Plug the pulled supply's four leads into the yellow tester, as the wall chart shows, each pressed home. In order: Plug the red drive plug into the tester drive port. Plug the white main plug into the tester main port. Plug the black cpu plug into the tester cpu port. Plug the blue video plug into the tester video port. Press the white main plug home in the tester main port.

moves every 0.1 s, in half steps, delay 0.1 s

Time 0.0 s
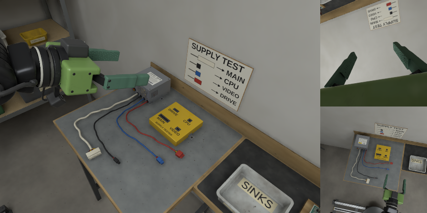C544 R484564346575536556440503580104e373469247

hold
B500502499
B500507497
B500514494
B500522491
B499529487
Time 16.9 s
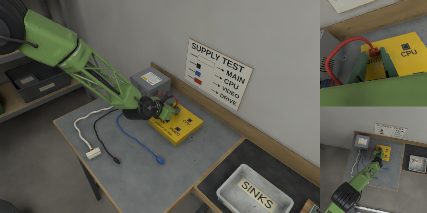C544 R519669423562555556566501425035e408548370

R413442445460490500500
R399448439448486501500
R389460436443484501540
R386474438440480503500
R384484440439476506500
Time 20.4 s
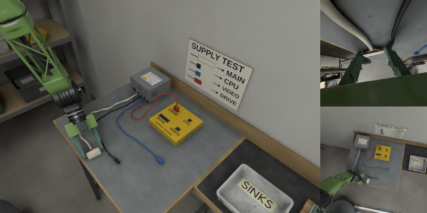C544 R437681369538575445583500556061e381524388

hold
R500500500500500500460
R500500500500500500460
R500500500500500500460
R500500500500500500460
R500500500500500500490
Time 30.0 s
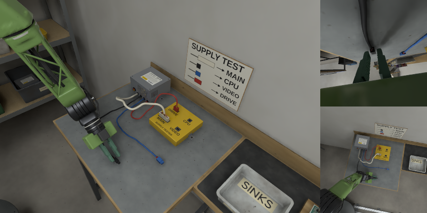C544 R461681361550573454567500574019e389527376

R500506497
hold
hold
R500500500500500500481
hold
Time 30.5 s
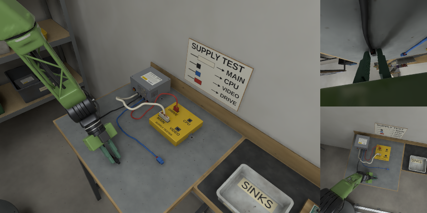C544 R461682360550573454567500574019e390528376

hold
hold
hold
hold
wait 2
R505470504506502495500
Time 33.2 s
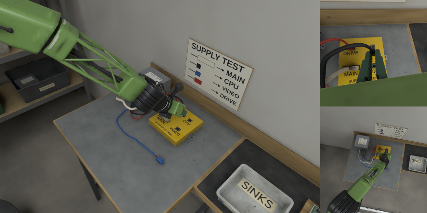C544 R529659405558571539570480432010e403538361

R532542523530510513500
R519538516516504508500
R509524508508502504500
R502514503
hold
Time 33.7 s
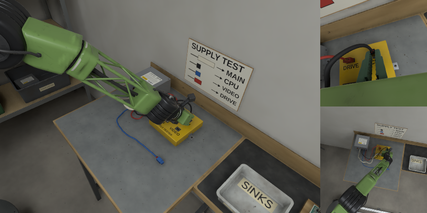C544 R535668409555568549566501425010e412552361

hold
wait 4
R500508500
R500514500
R500516500
R500512500
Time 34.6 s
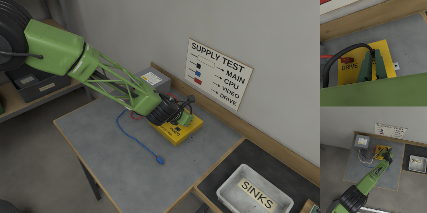C544 R536670409555568549566501425010e413553361

R500514500
R500518500498500501500
R500522500498500504500
R500526500496500505500
R500528500
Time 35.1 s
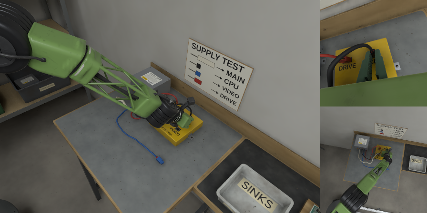C544 R536672410555568549566501425010e414555361

R500524500
R499514498
R499506498498500501500
R499502498
R499498498500500500500
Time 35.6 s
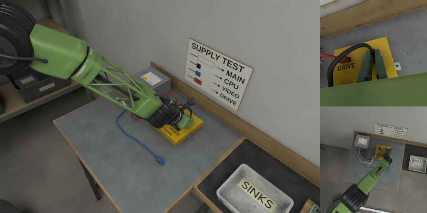C544 R536673410554568549566501425010e414556361

hold
hold
R499498498500500500512
hold
R500498500
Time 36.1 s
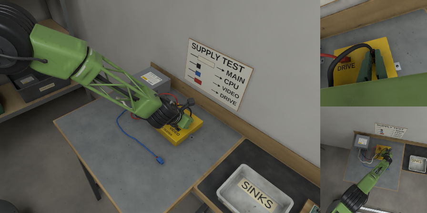C544 R536673409554568549567501425014e414556361

hold
hold
hold
R484476485498500501500
R463452468493500498500
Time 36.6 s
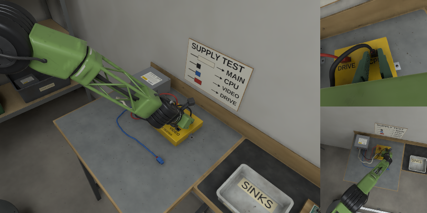C544 R535673409554568549567501425022e414555361

R446432448473494488500
R438438441456486481500
R438446441444482479500
R445462444443482481515
R455480457448482487500
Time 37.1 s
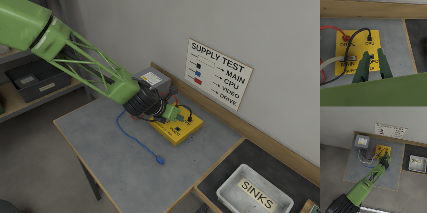C544 R521657395561573531571467438023e400534359

R463490461454482492500
R469494466457484493500
R470502467459486496500
R471502472459484499500
R471506472458484501500
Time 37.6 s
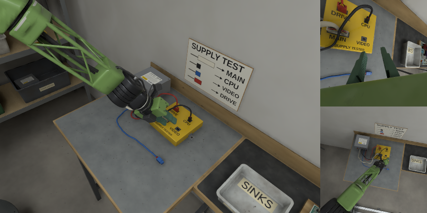C544 R512654385563577510575442469037e392525360

R473508470454482502500
R471510469452480503500
R472514466448478507500
R473518465444478512500
R476522465444476515500
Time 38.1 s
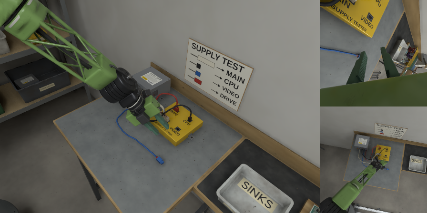C544 R505657377561578487579440511037e389523364

R477526467443476518500
R480532467443476521500
R485536471444476525500
R490534473449480526500
R493534478455482524500
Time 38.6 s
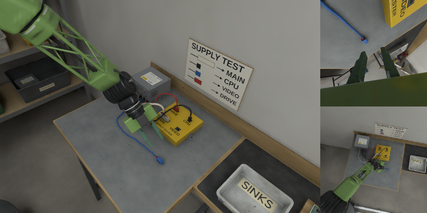C544 R499664368552575460580473554037e393529370

R500532483466486521500
R500526487475490516500
R502516493484496509500
R502510496492498503500
R503508498498500501500
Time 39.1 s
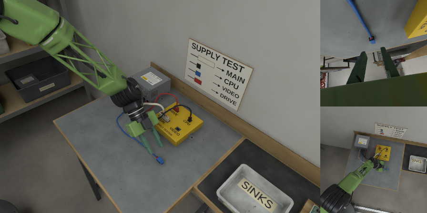C544 R499671364546571446576500565037e399537375

hold
R500500500
hold
R500500500500500500486
R505510496
R510526490
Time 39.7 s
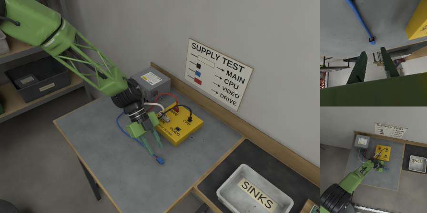C544 R499672364546571446576500565037e399538375

R512536486500502500500
R512538486
R509532488
R507524492
R504512495
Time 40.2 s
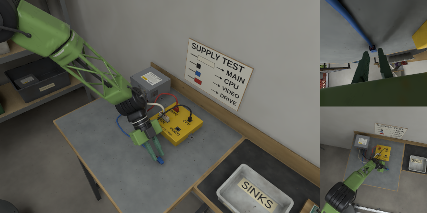C544 R502680361545571446577500564023e404545374

R502508499
R500504500
R500502500
R500500500500500500477
R500500500
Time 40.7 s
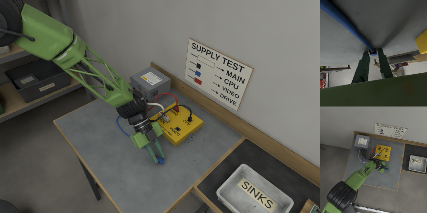C544 R503682360545571446577500564023e405546374

hold
hold
hold
hold
hold
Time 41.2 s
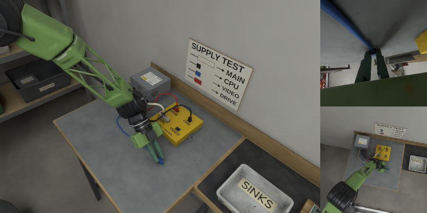C544 R503682360545571446577500564014e405546374

hold
R501470502505502494500
R502438506513504488500
R505418514529510478500
R511420522544518472500
R515430526551520471500
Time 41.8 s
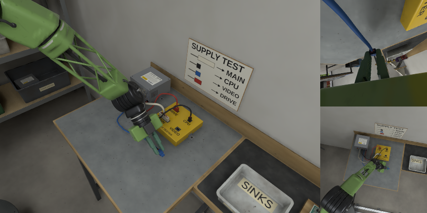C544 R503671362550572452579486560014e400537371

R515440529554520475500
R517456532556522478500
R519462536557522479500
R522470539558522484500
R520478540559522488500
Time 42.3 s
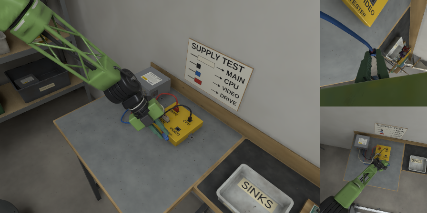C544 R508655371561577481579442520014e391525364

R520486540558522491500
R521492542559522495500
R519498538554520499500
R517502532548516501500
R517504530542514503500
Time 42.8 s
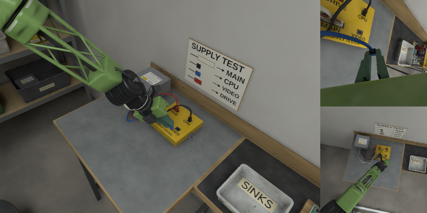C544 R513652381563577506576439476014e391523359

R515510526538514504500
R512514523536512508500
R512512523534512509500
R513518528540514513500
R518528534548518517500
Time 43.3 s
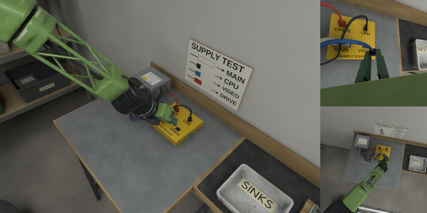C544 R517655389561574526573460445014e395527357

R519538531550518520500
R518540527546516521500
R513540520535512516500
R511538514521506512500
R506528508512502506500
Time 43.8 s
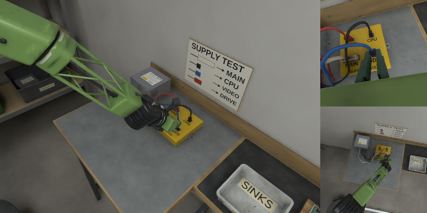C544 R521665396554570546567497426014e404538354

R504516502
R501508502
hold
R500500500
hold
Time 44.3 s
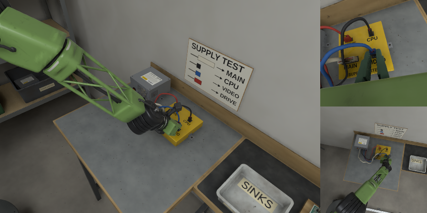C544 R522669397553570548567500426014e407542354

hold
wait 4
R500508500
R501516502501502502500
R501516502
R500510500500500500500
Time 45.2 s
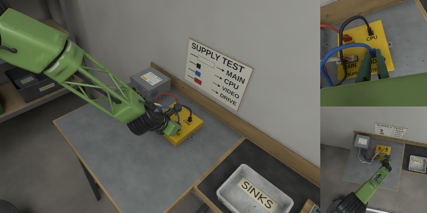C544 R521670397553570548567500425014e408543354

R499512498
R500518500
R500522500498500501500
R500526500496500505500
R500528500
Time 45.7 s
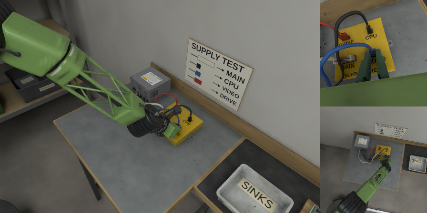C544 R522672397554569548566500425014e409545354

hold
R500514500
R500508500498500501500
R500502500
R500498500500500500500
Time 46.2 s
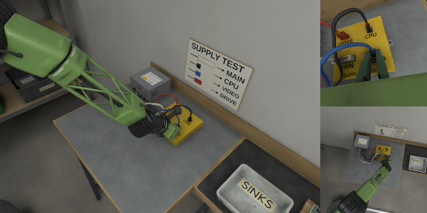C544 R522674397553570548567501425014e409546354

hold
hold
R500498500500500500512
hold
hold
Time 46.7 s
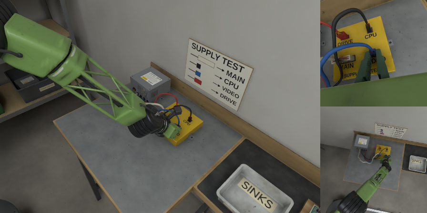C544 R522673397553570548567501425018e409545354

hold
R499498498
R490486490
R479470478
R470446460
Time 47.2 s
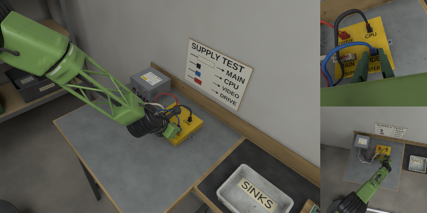C544 R520671396553570548567501425026e408544354

R465432444500500500540
R468426434500500500540
R475428434500500500540
R483436438501500502530
R488442444
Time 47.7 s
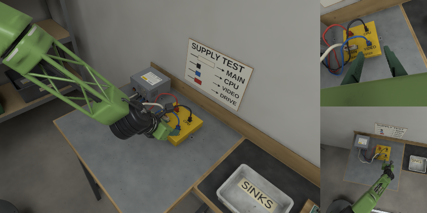C544 R512653380554570548566500425061e398529344

R493458455
R497472470
R501488484
hold
hold
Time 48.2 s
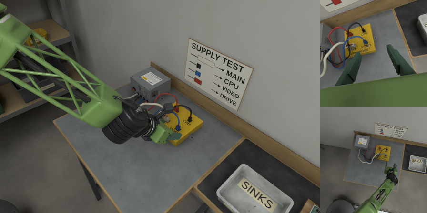C544 R511645371553570548566501425070e393522337

hold
R501496504488508494492
R503492508476516488500
R500490517472516489500
R503496520471516492500
R504494522472516493500
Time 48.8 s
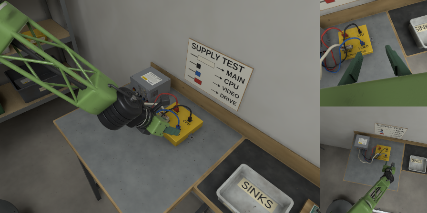C544 R512643373561572534560487421062e389519344

R502492523474514495500
R503494518480510497500
R501500514486508501500
R498502511488506501500
R498500514490504503500
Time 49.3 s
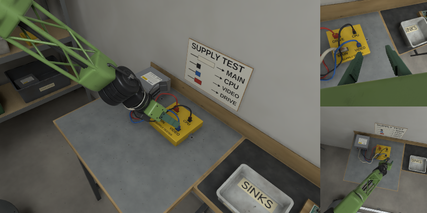C544 R512642378566574514551470419062e386518354

R501498514490504503500
R502498513490506503500
R501498512490506503500
R500498513490504503500
R501496514488504501500
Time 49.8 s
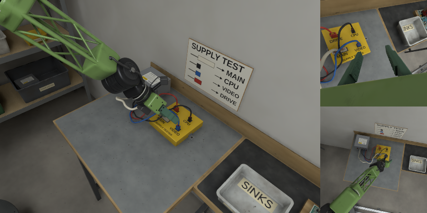C544 R512642381565576503547462420062e386518360

R503498520485508504500
R504500535478512511500
R501500552472516519500
R500504560472516526500
R498504564475516534500
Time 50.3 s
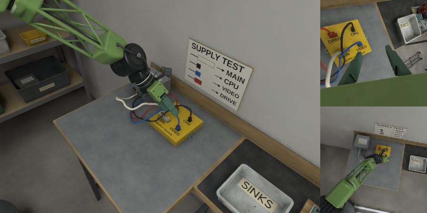C544 R513641389558580483544452424062e387523371

R497506562485514539500
R497510562493510543500
R498512554501506547500
R497516552509502548500
R495518544515498546500
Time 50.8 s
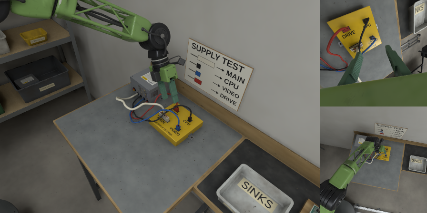C544 R512643406523592469553461425062e398541385

R494518535517494542500
R495524524519492538500
R495528514518492534500
R493542500512496523500
R490562493
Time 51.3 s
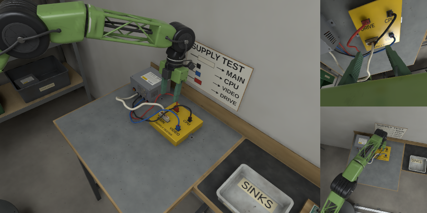C544 R510648414490598482565493425062e412563386

R489570488
R490566487
R492562489
R490554490
R492542493
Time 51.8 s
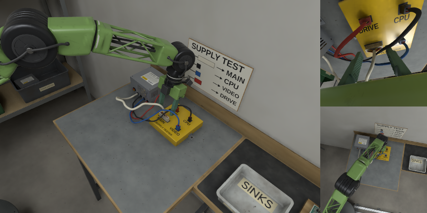C544 R507666412483597485566500425062e414568385

R494530495
R496520495
R498512497
R500508500
R500504500500500500460
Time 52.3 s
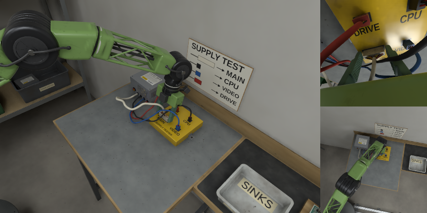C544 R506673411483597485566500425062e415569384

R500502500500500500460
R500500500500500500460
R500500500500500500490
R500500500500500500490
R500500500500500500490
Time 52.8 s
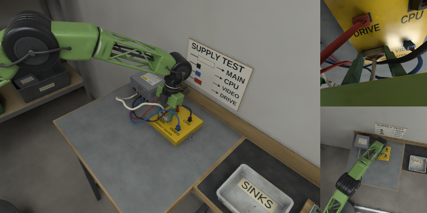C544 R506674411483597485566500425052e415569384

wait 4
R500498500
R500496500
hold
hold
R500498500497500502500
R500500500496500505500
R498508501495500506500
R498514501495500506500
R500518500
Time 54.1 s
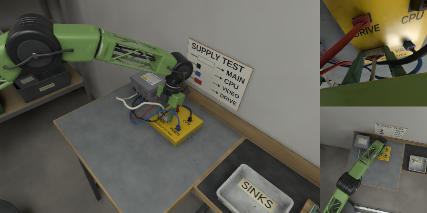C544 R506674411481597483566500425052e416572385

R500520500
R500514500
R500508500
R500502500
R500498500
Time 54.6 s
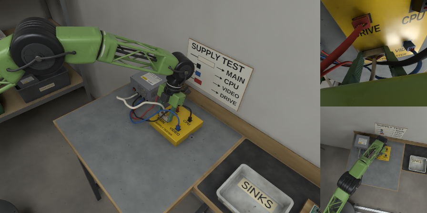C544 R506674411479596481566500425052e417574386

hold
R500496500
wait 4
R500494500
R500492500
hold
hold
R500492500500500500510
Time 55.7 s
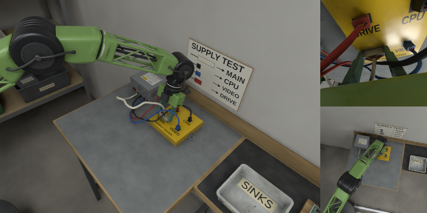C544 R506674411479596482566500425052e417573386

hold
hold
hold
R500502500502500499500
R500498500504500495500
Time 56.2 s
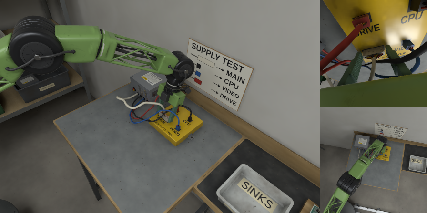C544 R506673411479596482567500425062e416573386

R501490502505500494500
R504476505504500495500
R506464505503500498500
R509454508
R512442509
